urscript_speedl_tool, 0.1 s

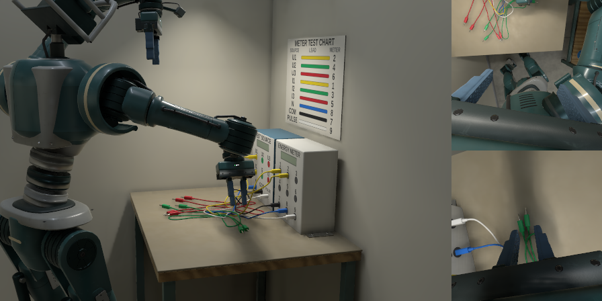R 42 436 1482, 10 90 -42, -97 0 -25, 26. L -209 13 1498, 5 99 -14, 1 -14 -99, 110. Base. Camera 520, 0 19 98, 100 -1 0

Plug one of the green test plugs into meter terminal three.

speedl(in_tool([-0.020, 0.003, 0.066, 0.00, 0.05, 0.04]), a=5) # right
rq_move(195) # right
speedl(in_tool([0.000, 0.000, 0.000, 0.00, 0.00, 0.00]), a=5) # left
rq_move(0) # left
set_base([0.000, 0.000, 0.00])
